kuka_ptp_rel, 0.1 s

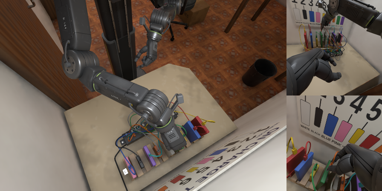R joints 45 26 -37 75 35 -62 41, 668 -179 207, 5 30 -95, 99 -16 0, 1, tips 12 29 105, 13 48 106, 6 38 52, -8 35 47, -18 35 43. L joints 1 13 -50 128 11 -64 66, 313 -116 204, -19 -73 -66, -98 16 10, 12, tips 12 -22 105, 13 -57 105, 5 -36 62, -9 -34 56, -18 -33 50. Torso joints 935. Base. Camera 671 -340 759, -35 25 -90, 57 82 1

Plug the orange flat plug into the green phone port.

R: GRIP(0.5)
L: GRIP(12.3)
